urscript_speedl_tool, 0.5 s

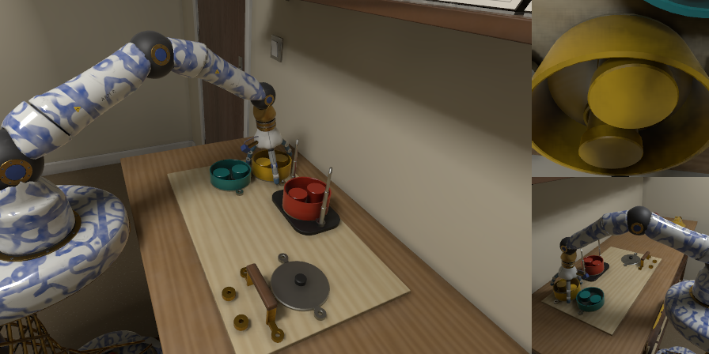R 46 549 926, 16 98 14, -19 -11 98, 142, tips 0 -82 147, 71 40 147, -71 41 146. Base. Camera 589, 3 54 84, 100 -5 0

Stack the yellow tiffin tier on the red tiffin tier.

speedl(in_tool([0.000, 0.000, 0.000, 0.00, 0.00, 0.00]), a=5)
rq_move(25)
set_thumb([0.000, 0.022, 0.000])
set_index([-0.021, -0.010, 0.001])
set_middle([0.013, -0.008, 0.000])
set_base([0.000, 0.000, 0.000])
